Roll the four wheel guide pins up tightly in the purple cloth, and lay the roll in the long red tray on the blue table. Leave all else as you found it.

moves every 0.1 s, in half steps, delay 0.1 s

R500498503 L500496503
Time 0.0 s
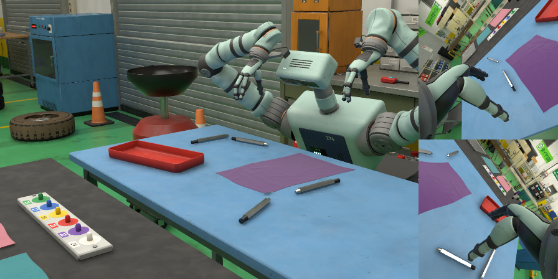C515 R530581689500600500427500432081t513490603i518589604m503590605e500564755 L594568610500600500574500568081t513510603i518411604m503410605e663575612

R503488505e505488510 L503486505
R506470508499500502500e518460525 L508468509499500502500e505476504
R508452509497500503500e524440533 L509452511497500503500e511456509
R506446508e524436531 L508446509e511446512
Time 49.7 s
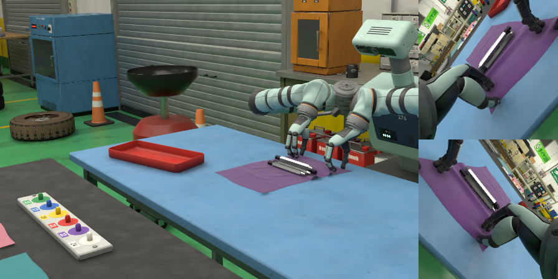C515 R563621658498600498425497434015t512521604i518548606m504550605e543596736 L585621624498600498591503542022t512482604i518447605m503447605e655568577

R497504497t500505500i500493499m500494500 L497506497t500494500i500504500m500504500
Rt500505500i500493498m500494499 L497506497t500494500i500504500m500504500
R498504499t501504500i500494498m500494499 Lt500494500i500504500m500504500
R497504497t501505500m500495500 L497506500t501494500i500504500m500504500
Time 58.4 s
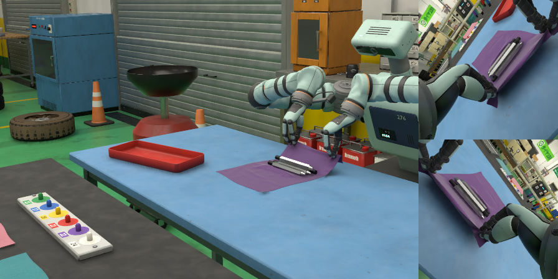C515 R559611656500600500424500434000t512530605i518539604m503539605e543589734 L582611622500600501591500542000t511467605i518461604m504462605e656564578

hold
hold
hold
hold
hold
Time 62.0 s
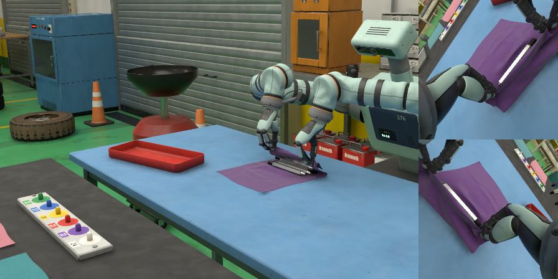C515 R543612645524596515428528437000t511531604i518541605m504542605e545581726 L564612611523596515587472540000t510466604i518460604m504457605e644569583

Rt501488501i500515500m500512499 Lt502515501i499484500m500488500
Rt500494501i500506500m500503499 Lt500507500i500494499m500495500
Rt500498500i500501500 Lt500502500i500499500
Ri500499500 Lt500499500
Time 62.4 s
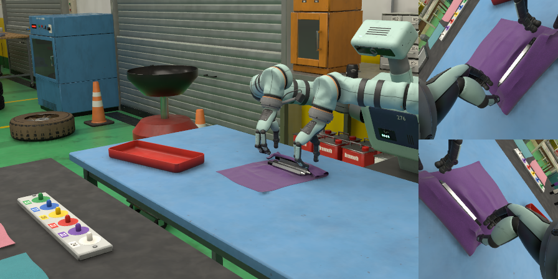C515 R542613644523596515428527437025t513521604i518559605m504558605e545581726 L564613610523596515587473540025t513480604i517441605m504442605e644569583

Rt500501500
L500498500
hold
R501498498 L500498503
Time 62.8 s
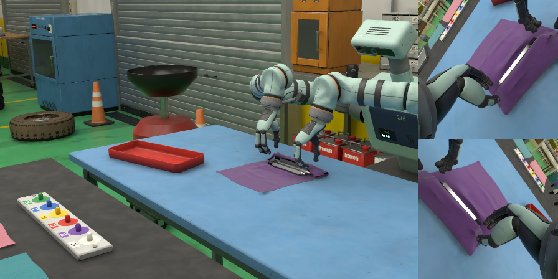C515 R542613645523596515428527437024t513521604i518558605m503558605e545581726 L564613610523596515587473540024t513479604i518442605m504442605e644569583

R508502491495494503500 L497502510500504506500
R514506483488490505500 L492506519501510514500
R515506479484490507500 L486508522501512517500
R509506477484490510500 L483506520497512519500
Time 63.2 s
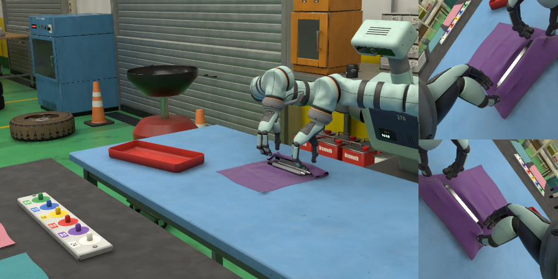C515 R543614642521597511430523433024t513521604i518558605m503558605e545583726 L563614612519597515590477537024t513479604i518442605m504442605e644571582

R497506479486492514500 L479506506494506519500
R483504483487496515500 L477504491492502519500
R473506482489500517500 L474504484489500519500
R467506480489500517500 L470504480489500517500
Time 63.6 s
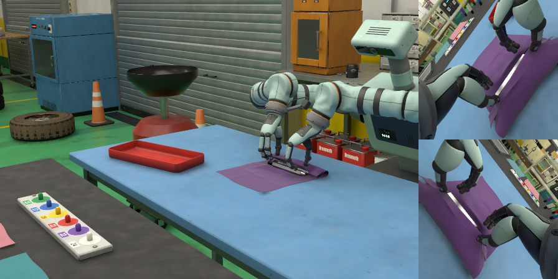C515 R542616637511599501432509427024t513521604i518558605m503558605e544588726 L557616613506599510594491532024t513479604i518442605m504442605e643574581

R464504477491500514500 L463504476492500512500
R458498475495502509500t500497500i500503500m500503500 L458500472495500509500t500503500i500497500m500497500
R451490477498504506500t500491500i500508500m500509500 L460490466495496506500t500509500i500491500m500491500
R447480482500506506500i500508500 L461480459495492503500i500492500
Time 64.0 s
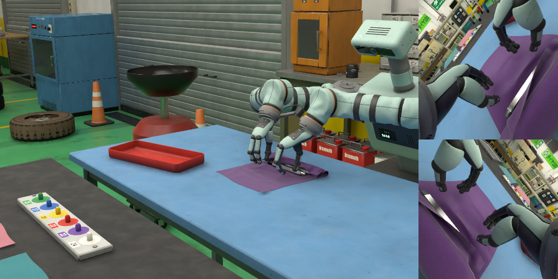C515 R533617631502600495432498427025t513521604i518558605m503558605e545592723 L548617608496600504594502533025t513479604i518441605m504442605e641578582

R437472481500510506500 L456474450494490500500
R430470480500512506500 L453472444494490500500
R432474482502510507500 L456474447494490500500
R445478485500508506500 L464476456494492500500
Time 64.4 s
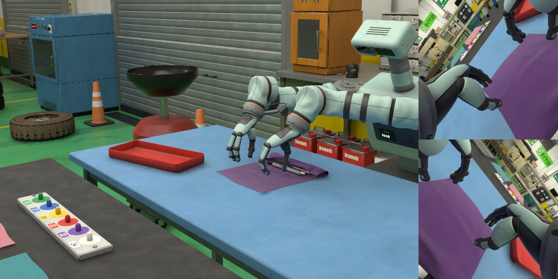C515 R519612626498600496427496432041t513513604i518566605m503567605e547589716 L538613596496600500592504539041t513487604i518434605m504434605e634578587

R470484493 L480484478
R493490499500502503500 L497492495
L503494500499498502500
hold
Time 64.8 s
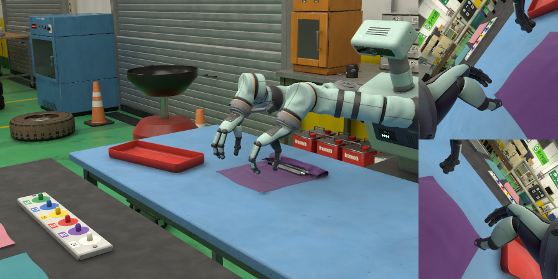C515 R510610624496600497425495434041t513513604i518566605m503567605e549587710 L533610590496600498591504542042t513488604i518434605m504433605e630578591

L503498503
hold
L506496505499502502500
L526492522499508502500e519494484
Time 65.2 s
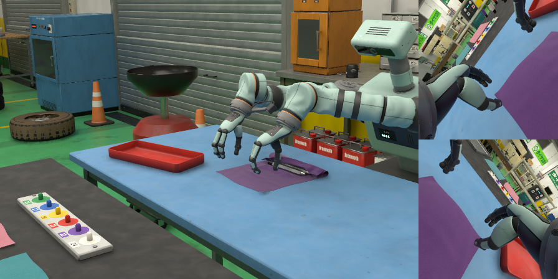C515 R511610624496600497425495434041t513513604i518566605m503567605e549587710 L533610590496600497590505542042t513488604i518434605m504433605e630578591

L550488540499516502500e537488468
L570486557497522503500
L579486567496526502500
L583486570497528500500
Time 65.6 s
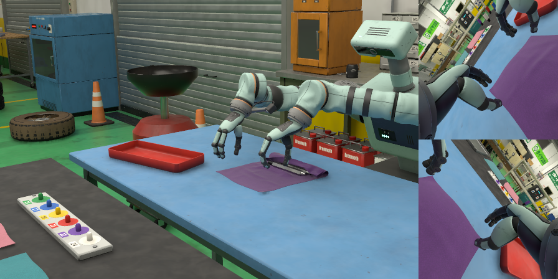C515 R511610624496600497425495434041t513513604i518566605m503567605e549587710 L542608598493600496594508532042t513488604i518434605m504433605e638575584

L583486570497526500500
L581492571497524500500
L581498571497522500500
L578504569497518500500
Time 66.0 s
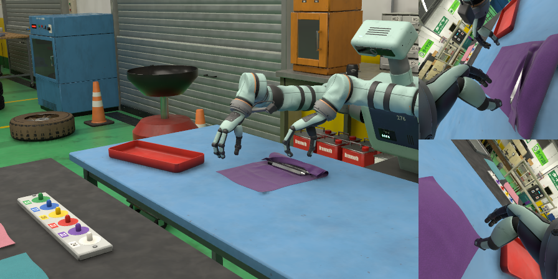C515 R511610624496600497425495434041t513513604i518566605m503567605e549587710 L560607613490599494599510513042t513488604i518434605m504433605e650573578

L568512562497514500500
L543530542500510500500
L519542518
L487528494502502494500e490514499
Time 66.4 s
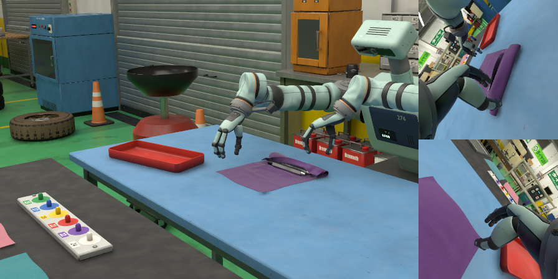C515 R511609624495600497425495434041t513513604i518566605m503567605e549587710 L573611625488599492599512502042t513488604i518434605m504433605e655572576

L464508477505500491500
L457498474508500488500
L457496474510500485500
L456496471511500481500
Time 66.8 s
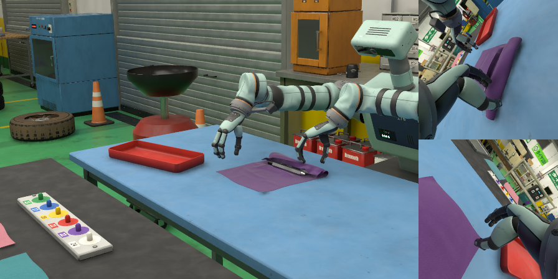C515 R511610624495600497425495434041t513513604i518566605m503567605e549587710 L566615621496600497600504502042t513488604i518434605m504433605e650575577

L458498472512500479500
L461500475509500486500
L463502476
L466504479495500509500
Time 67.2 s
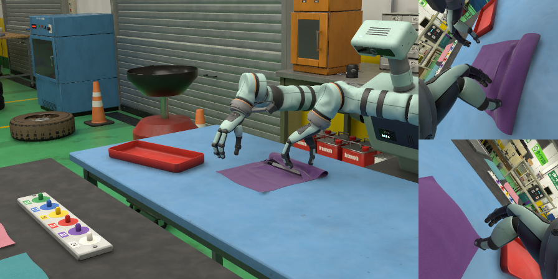C515 R511610624495600497425495434041t513513604i518566605m503567605e549587710 L558615615509599505600491501042t513488604i518434605m504433605e644576580

L466506479490498518500
L459502471489496517500
L453494463491492514500
L455486457495480509500
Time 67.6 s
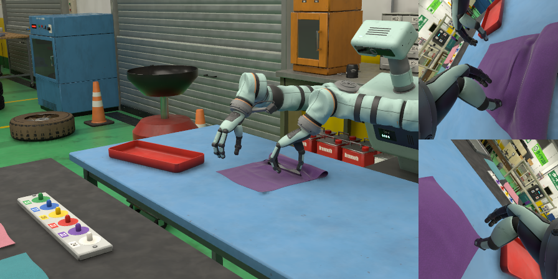C515 R511609624495600497425495434041t513513604i518566605m503567605e549587710 L549617609501600500600499503042t513488604i518434605m504433605e641579582

L462478452499468504500
L463474451499464504500
L464474449499464504500
L468476454499466504500
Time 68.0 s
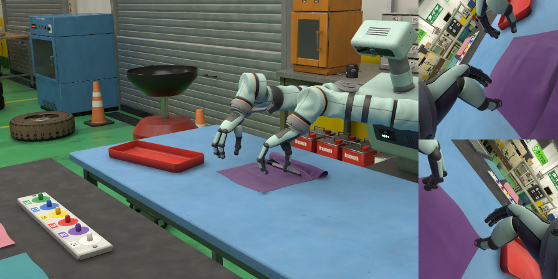C515 R511610624495600497425495434041t513513604i518566605m503567605e549587710 L539613598497600499597503523042t513488604i518434605m504433605e635578586

L474480462497470503500
L486486480
L498492496499494502500
hold
